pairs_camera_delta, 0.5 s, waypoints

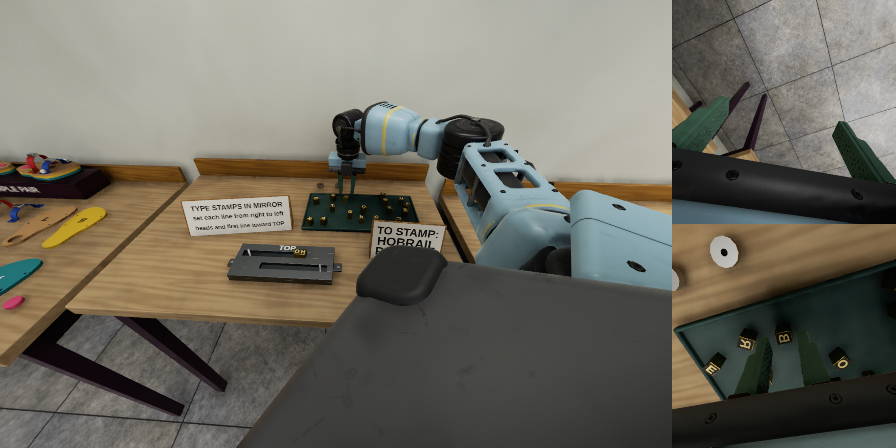R 35 -115 748, 0 74 67, 99 8 -9, 27. L -416 192 6, 0 75 66, -61 52 -60, 110. Base. Head -52 41. Camera 462, 0 -75 -66

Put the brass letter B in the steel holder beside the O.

R: position x=+0 y=+17 z=+16 rotation rx=-0.1 ry=+0.4 rz=+0.3 grip=-27 | L: position x=+0 y=+0 z=+0 | base forward=+0 left=+0 turn_left=+0.0 | head pan=+0.1 tilt=+0.0
